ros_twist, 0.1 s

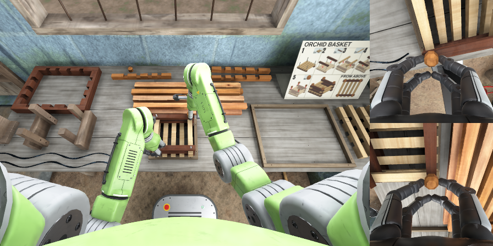R 516 -43 912, 0 0 -100, 100 0 0, 24, tips 18 -20 146, 18 21 147, -18 7 142, -18 -6 142. L 338 137 911, 0 0 -100, -25 -97 0, 25, tips 19 20 147, 18 -21 146, -18 -8 142, -18 8 142. Base. Head 0 62. Camera 97 0 1607, 47 0 -88, 0 -100 0

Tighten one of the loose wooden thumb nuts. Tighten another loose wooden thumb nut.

right_twist: {linear: {x: 0.000, y: -0.004, z: -0.008}, angular: {x: 0.00, y: -0.01, z: -0.30}}
right_gripper: {position: 0.009}
right_thumb: {thumb_x: -0.002, thumb_y: -0.013, thumb_z: 0.009}
right_index: {index_x: 0.000, index_y: 0.011, index_z: 0.010}
right_middle: {middle_x: 0.000, middle_y: 0.019, middle_z: 0.014}
right_ring: {ring_x: 0.000, ring_y: -0.019, ring_z: 0.014}
left_twist: {linear: {x: 0.007, y: 0.008, z: 0.009}, angular: {x: -0.01, y: 0.01, z: -0.27}}
left_gripper: {position: 0.010}
left_thumb: {thumb_x: 0.000, thumb_y: 0.000, thumb_z: 0.000}
left_index: {index_x: 0.000, index_y: 0.000, index_z: 0.000}
left_middle: {middle_x: 0.000, middle_y: 0.000, middle_z: 0.000}
left_ring: {ring_x: 0.000, ring_y: 0.000, ring_z: 0.000}
cmd_vel: {linear: {x: 0.000, y: 0.000}, angular: {z: 0.00}}
head: {pan: 0.00, tilt: 0.00}
